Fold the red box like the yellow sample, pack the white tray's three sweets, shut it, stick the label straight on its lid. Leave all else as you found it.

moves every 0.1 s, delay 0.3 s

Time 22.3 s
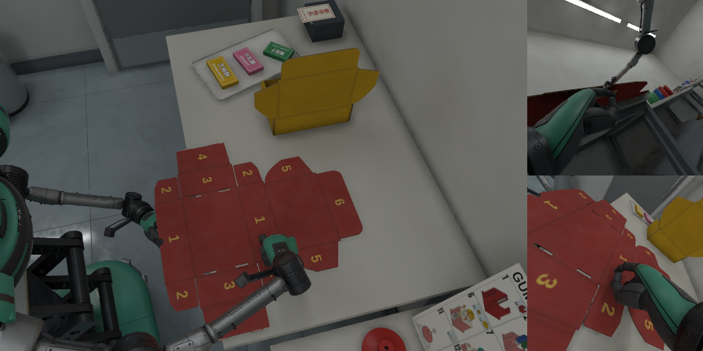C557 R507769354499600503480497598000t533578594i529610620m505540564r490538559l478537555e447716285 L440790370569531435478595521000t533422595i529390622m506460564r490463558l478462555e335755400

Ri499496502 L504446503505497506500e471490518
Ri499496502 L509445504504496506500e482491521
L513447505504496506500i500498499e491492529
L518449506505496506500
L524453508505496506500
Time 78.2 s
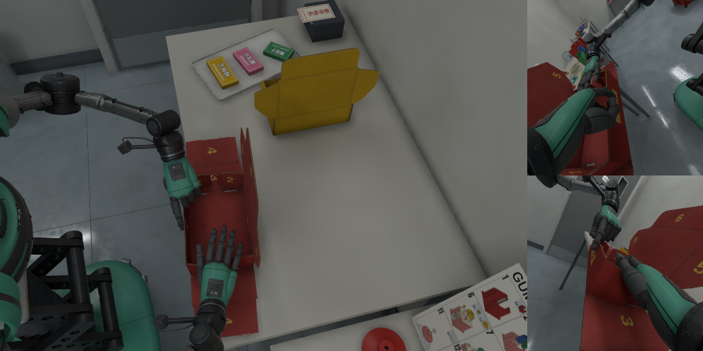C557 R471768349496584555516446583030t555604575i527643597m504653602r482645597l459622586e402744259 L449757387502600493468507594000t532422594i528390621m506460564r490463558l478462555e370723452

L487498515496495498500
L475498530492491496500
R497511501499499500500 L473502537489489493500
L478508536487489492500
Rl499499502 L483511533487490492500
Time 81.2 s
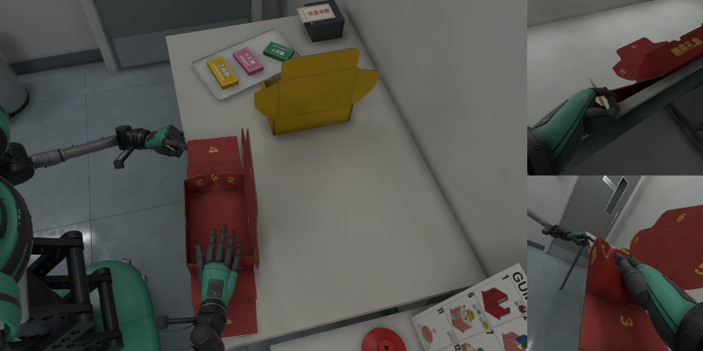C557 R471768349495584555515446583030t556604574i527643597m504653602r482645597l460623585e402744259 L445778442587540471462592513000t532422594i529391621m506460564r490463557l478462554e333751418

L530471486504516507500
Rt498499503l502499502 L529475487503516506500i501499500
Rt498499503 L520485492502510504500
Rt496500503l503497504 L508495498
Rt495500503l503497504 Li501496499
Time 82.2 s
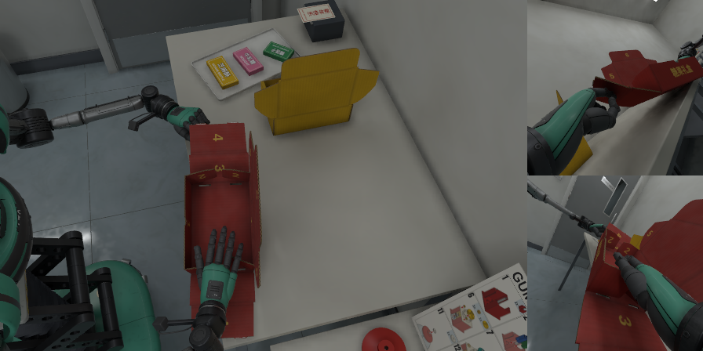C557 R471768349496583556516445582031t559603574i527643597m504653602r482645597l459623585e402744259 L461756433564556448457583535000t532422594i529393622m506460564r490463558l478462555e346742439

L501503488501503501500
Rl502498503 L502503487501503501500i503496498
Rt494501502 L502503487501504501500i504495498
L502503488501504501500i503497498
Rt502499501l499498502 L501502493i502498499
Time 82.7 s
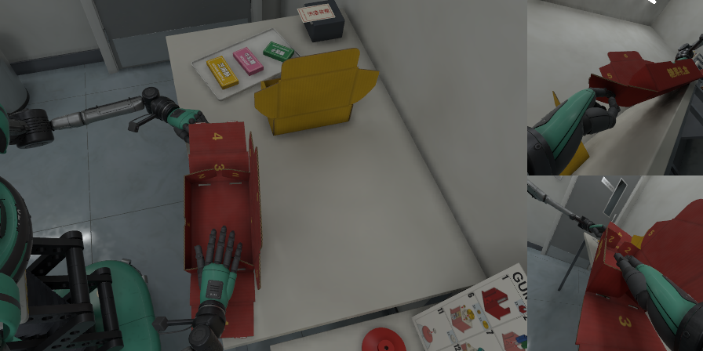C557 R471767349497583556515445582030t556604575i527643597m504653602r482645597l461622586e401744259 L461756430563556446457583537000t532422594i527389622m506460564r490463558l478462555e346742439

Rt504498500 Li501499499
Rt506498500l498498502 L501500499i500501500
Rt507497501
Rt506497501l497498501 L503500500500501500500i499503501
R498511501l496499501 L513497497501506501500
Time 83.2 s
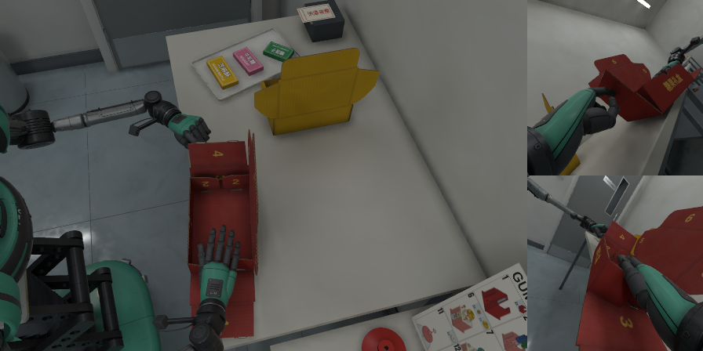C557 R471768349496584555514446583028t550605575i527643597m504653602r482645597l464623586e402744259 L461757426560557444458582539000t532422594i531386620m506460564r490463558l478462555e347742438

R497511502t502499501l496499501 L524493493502512502500i499502501
R496511503t503498500l496498502 L527494487503513503500e541487508
R496511503t503498500l496497503 L522499482504511503500e534488504
Rt504498500 L516505481504512503500
Rt496501501 L514508483504514503500
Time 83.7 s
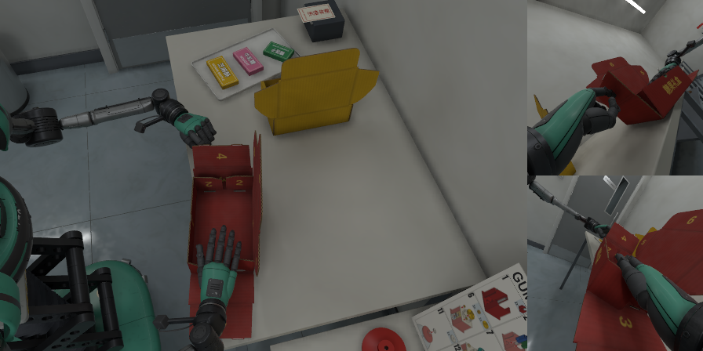C557 R471768349496584555515446583029t553605575i527643597m504653602r482645597l462624584e402744259 L465756424554559440461581544000t532422594i529390621m506460564r490463558l478462555e355741439

Rt499500501 L513511486503514503500
Rt500498501 L512513487503513502500
Rt504497501 L510516489502511501500i501504502
R498511501t506496501l499498502 L509519491503508501500
Rt508496501 L505520493506506503500
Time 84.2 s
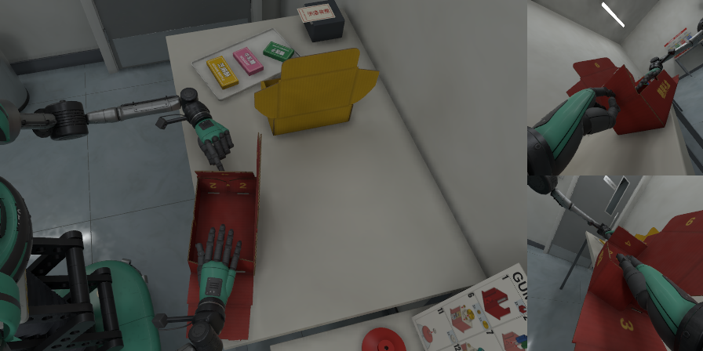C557 R470768350496584554515447583028t551606574i527643597m504653602r482645597l459623585e402744259 L473758415536564432470577556000t532422594i528387620m506460564r490463558l478462555e374734439

Rt508496501l500499502 L501518495509505504500
L500513497508502503500
Rt508497502
Rt505498502l499496504 Li501513506
Rt504498502l499495505 L501508499503500501500i501515506
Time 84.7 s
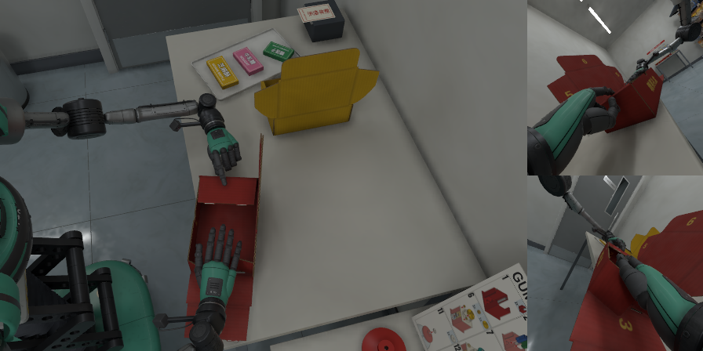C557 R470768350495584555515447583030t553604574i527643597m504653602r482645597l459623585e402744259 L476764411524569431477573565000t532422594i529382618m506460564r490463558l478462555e388727435

Rt504498502l498497503 Li501516506
Rl498500500
Li500518506
Rt500499502l499500500 L500507499i500520506
Rt498499502l499500500 Li500520506
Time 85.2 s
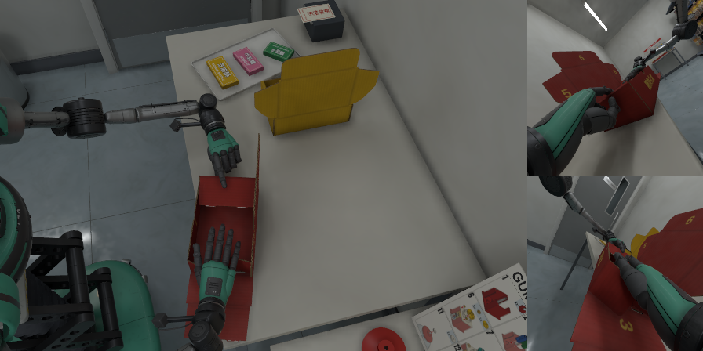C557 R470768350495584555515447583031t558603574i527643597m504653602r482645597l461621587e402744259 L476765411523570433477571566000t532422594i529382618m506460564r490463558l478462555e388727435

Rt499499502l499500500 Li500520506
Rt499499502l499500500
Li500517505
Rt500499502l500498502 Li500518505
Rt500499502 Li500518506
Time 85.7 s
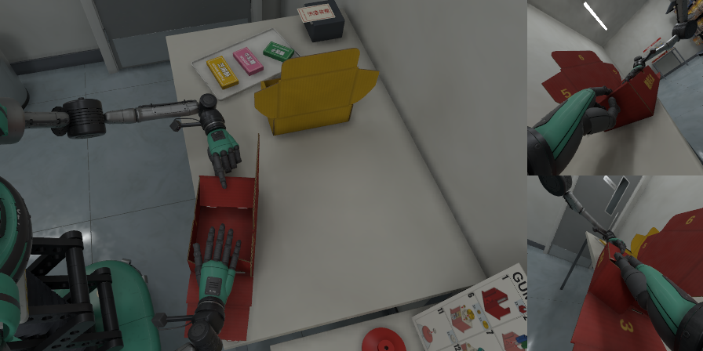C557 R470768350496584554515447583030t557603574i527643597m504653602r482645597l460624584e402744259 L476765410523571433477571567000t532422594i529387620m506460564r490463558l478462555e388727435

Rl499498501 L494508499502499500500t501499500
Rl499498501 L486508499502497500500i500519506
L480508498502496501500i500520506
Rt500499502 L479508497502496501500
Rt500499502l501500500 L479508496502496501500i499521506
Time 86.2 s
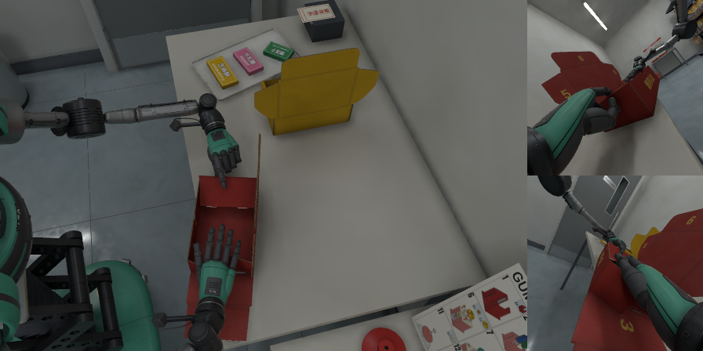C557 R470768350495584554515447583030t556604574i527643597m504653602r482645597l460623585e402744259 L475765410523570433477571567000t532423595i529388620m506460564r490463558l478462555e386728435

L480508495502496501500t500498499e466511509
Rt501498502l500501500 L487508495
Rt500499502
Rl500499501 L500508497
Rl500497504 Lt500497498i500521505
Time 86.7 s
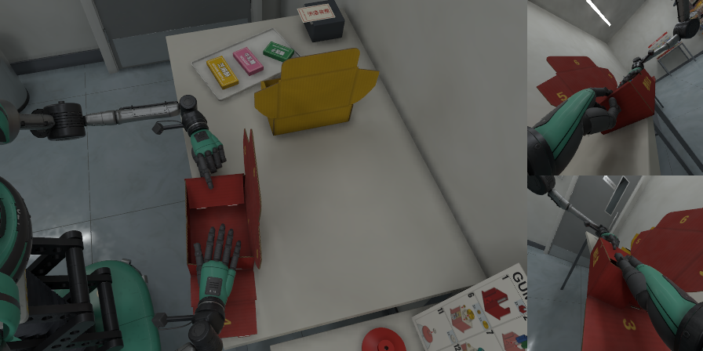C557 R470768350495584554515447583029t556604574i527643597m504653602r482645597l460622584e402744259 L465764410528571435471571565000t533423595i529389621m506460564r490463558l478462555e369736440

Rt502498502
Rl499497503
hold
R500511500t503498502 Li501520505
R502505499 Lt500496497
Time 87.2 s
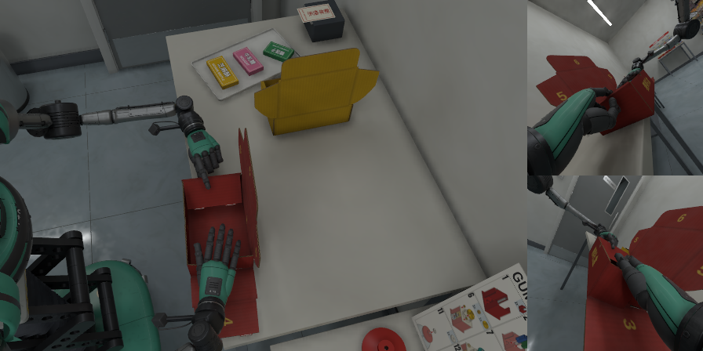C557 R470768350495584554515447583029t555604574i527643597m504653602r482645597l461623585e402745259 L464764410528570435471571564000t533423595i528390621m506460564r490463558l478462555e368736440

R504496497499499502500t503498502
R505485499l499500501
R503473502501499501500t498500500
R499463505t497502499l501501499 L499508498
R496459508t497502498l501501498
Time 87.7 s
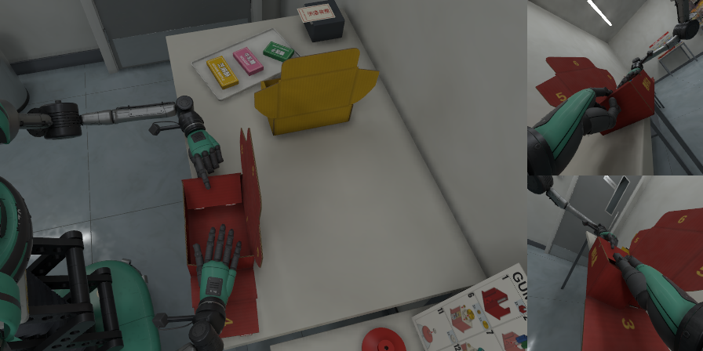C557 R470767350494584553515448584031t558602576i527643597m504653602r482645597l460621587e403744259 L464765410528570435471571564000t533423595i529390621m506460564r490463558l478462555e368736440

R497471506 Li499519505
R499489502l500501499 Lt499497497
R500499500
hold
hold
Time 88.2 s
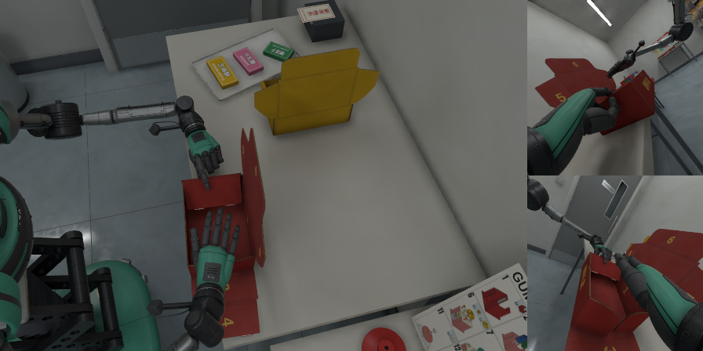C557 R470751352493584554514447584030t555604575i527643597m504653602r482645597l460622585e408741257 L464764410528570435471571564000t533422595i530390621m506460564r490463558l478462555e368736440

Lt499497498
hold
hold
Li498518505
Lt500498499
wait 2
Ri500499501 Lt500499499
Rt501496505i501494506m500484513r500494506
Rt498489512i501485514m500429523r502456524l501487510 Lt500499500
Rt490483516i502473521m501394490r506408508l509444518
Rt480480514m501414450r507404460l516418489
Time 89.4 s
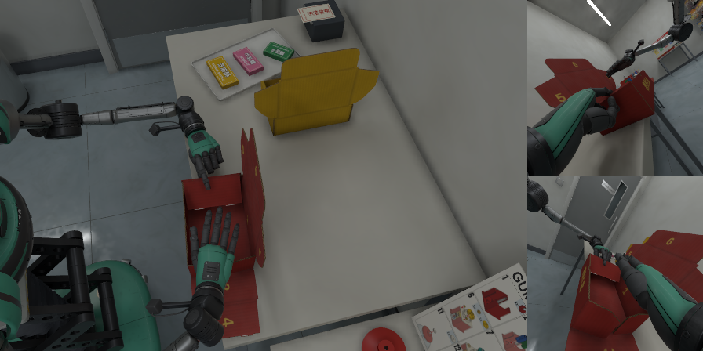C557 R470750352493584554514447584029t555604575i527642598m504653603r482645597l460623585e408741257 L464765410528570435472571564000t532421593i529390621m506460564r490463558l478462555e368736440

Rt481488507i501487508m501461446r505443442l515435459 Lt501499500
Rt488493502i500492504l511474457 Lt501500500
Rt496497501l503499478
Rt500497501m500500494r500501494l501501492 Lt501500501
R500499502497501500500m500501495r500501495
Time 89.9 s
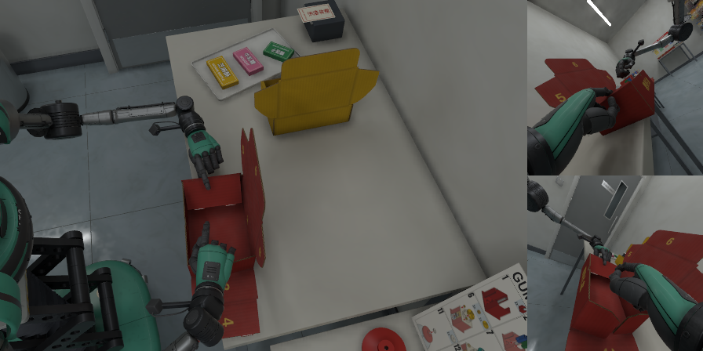C557 R470750352493584554515447584000t534582594i529615620m505540572r490536569l477536569e408741257 L464765410528570435471571564000t532421594i529390621m506460564r490463558l478462555e368736440

R498495507491504499500l500500498
R496492512486507498500
R495490515484508497500
R495490516484509496500t499500500
R495493518484509496500 Lt501500502
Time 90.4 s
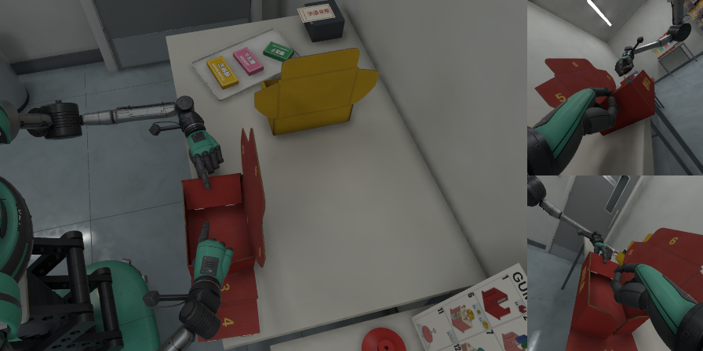C557 R469749354497589544518457588000t533578594i529610622m505540564r490537559l478537555e411739256 L464764410528570435471571564000t533421594i529391621m506460564r490463558l478462555e368736440

R495496519486505497500 Li498517504
R495501519492497498500 Lt501501502
R495507519498489499500
R495512521501484500500
R495517522502483500500
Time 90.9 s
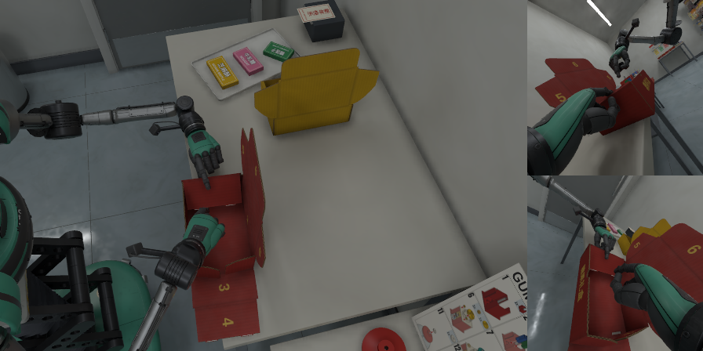C557 R466746362505597522526478594000t532578594i529610622m505540564r490537559l478538555e420737261 L464764410528570435471571564000t533421594i529391621m506460564r490463558l478462555e368736440

R497525521503486500500
R499532519503491500500 Li498517505
R500534518503496500500 Lt501502503
R501531517503500500500 Li498516505
R501524516502503500500i500501499
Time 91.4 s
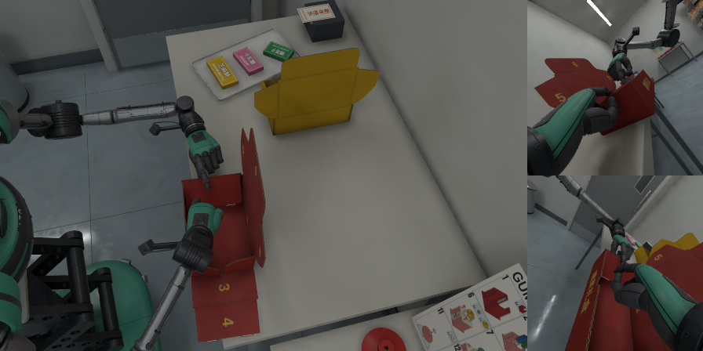C557 R464755373500597524501476597000t532578594i529610622m505540564r490537559l478538555e424738270 L464765410528570435471571564000t533421593i529391621m506460564r490463558l478462555e368736440

R500517514 L499508498502499500500i498515504
R500506512500502500500i499500500 L500507498499498499500i498514504
R500498510i499499500 L500506497497497498500t501501504
R500494508 L500504497496496497500i498513504
R499493507 L500503497496497497500i498512504
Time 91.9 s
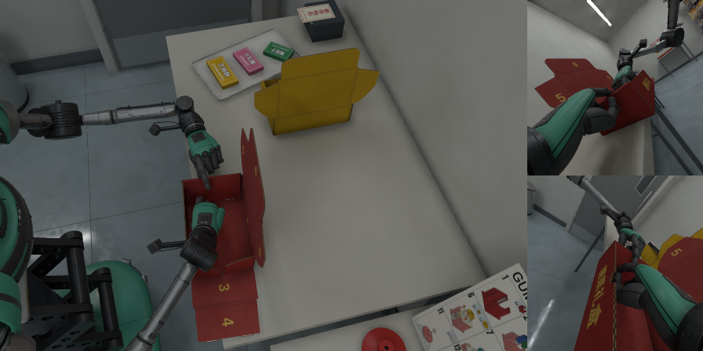C557 R464768381500596527502473596000t532578594i529610621m505540564r490537559l478538555e421742276 L464764410529570435472571564000t532422594i529392622m506460564r490463558l478462555e368736440

R499494507 L500503497498498499500i498511503
R499494508i501505499 L500504498i498512503
R499495508i501505498 Li498511503
R499496507i501506498 Lt501500501i498510503
R499497505 Li498509502
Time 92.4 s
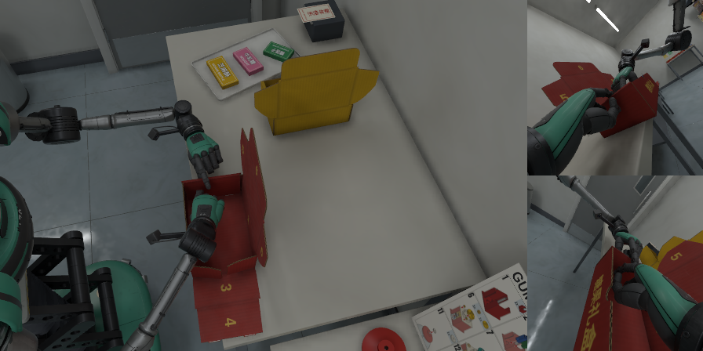C557 R463765385500596527502473596000t532578594i528606622m505540564r490537559l478538555e422742279 L465764409534564431472577557000t533423596i529394623m506460564r490463558l478462555e366739438

Ri501510497
Ri502511497 Lt500499501i498508502
Ri502511496 Li498506502
R500500501i502511496 L500505499t500499501i498505502
R500502500500499500500i502514494 L500507500502498501500i498505502
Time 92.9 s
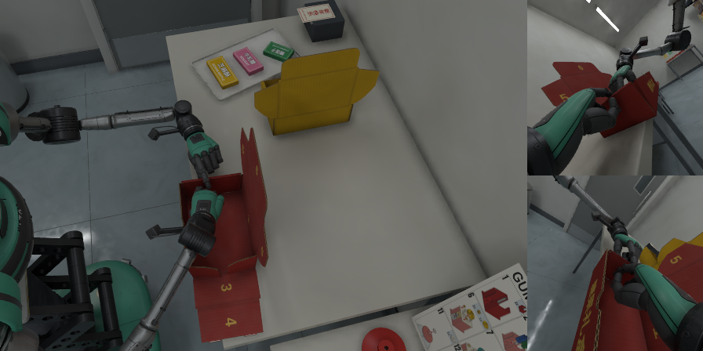C557 R463764387500596527502473596000t532578594i528603623m505540564r490537559l478538555e423742281 L465764409534564431472577557000t533423595i529395623m506460564r490463558l478462555e366739438

R500504500i502513495 L499510501504497502500t500500501i499505502
R500504500500499500500i502513495 L499513502505497503500
R500504500500499500500i502513495 L499515502505498503500
R500504500i503512495 L499517501506499503500
R500503501i503511495 L499519501507499504500t500502503i498513505
